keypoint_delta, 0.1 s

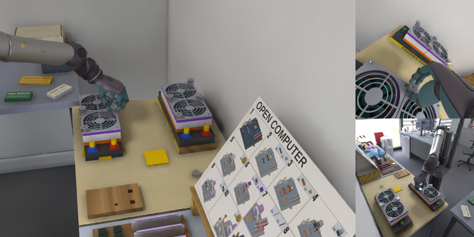R -202 751 1231, -2 100 1, 97 2 24, 16, tips 14 31 124, 24 62 125, 6 62 125, -10 43 56, -22 42 51. Base. Camera 848, 1 54 84, 100 -2 0

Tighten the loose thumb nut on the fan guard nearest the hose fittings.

R499498502519501514489500483t504518494i498490497m500493497r500499500l500500500 B500500500
